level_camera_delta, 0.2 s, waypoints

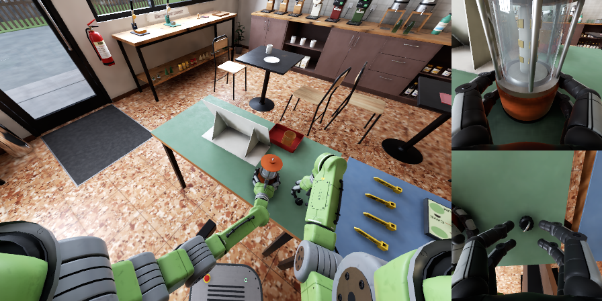R 357 705 314, 0 100 0, 76 0 -66, 40, tips 19 -28 147, 18 28 146, -18 27 146, -18 -28 146. L 220 738 453, 34 21 92, 94 0 -34, 83, tips 19 51 146, 18 -49 147, -18 -49 147, -18 51 147. Base. Camera 768, 0 76 65, 100 0 0

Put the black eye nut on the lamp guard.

R501511502500500500492t500505500i500496500m500496500r500504500 L500500500500500500485t500478498i499540493m499540493r499457493 B500500500
